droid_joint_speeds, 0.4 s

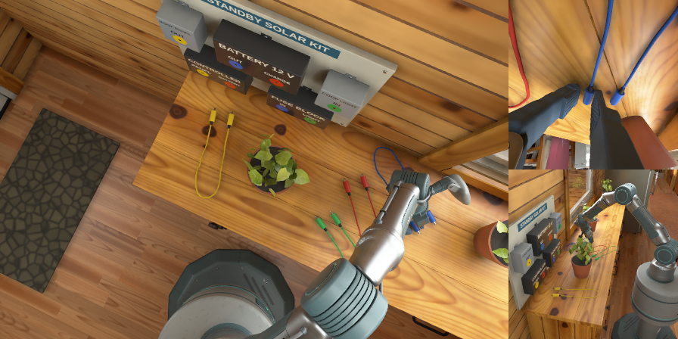R joints -16 42 93 -41 50 141, 651 53 18, 19 -46 -86, 97 -5 24, 23. Torso joints 35. Base. Camera 254 255 1154, 7 13 -99, 87 -49 0

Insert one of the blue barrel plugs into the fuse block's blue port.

[0.00, 0.00, 0.01, 0.00, 0.00, 0.00, 0.80, 0.000, 0.000, 0.000, 0.000]
